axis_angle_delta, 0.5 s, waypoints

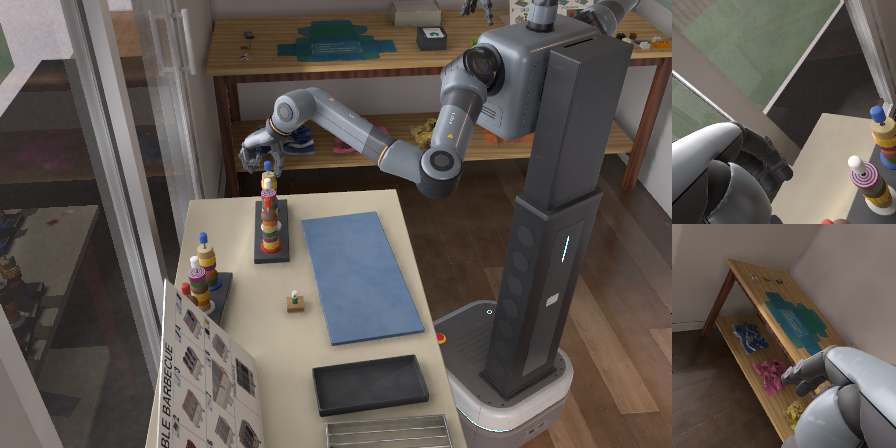R 542 -270 393, 0 0 -100, 100 0 0, 96, tips 17 -13 122, 29 106 123, 6 107 125, -18 107 121. L 264 668 271, 0 0 -100, -85 -53 1, 50, tips 16 -14 124, 27 -80 125, 6 -80 125, -13 -40 66. Base. Camera -1001 1252 1121, 68 -42 -60, -54 -84 -1

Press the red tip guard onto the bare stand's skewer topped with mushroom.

done
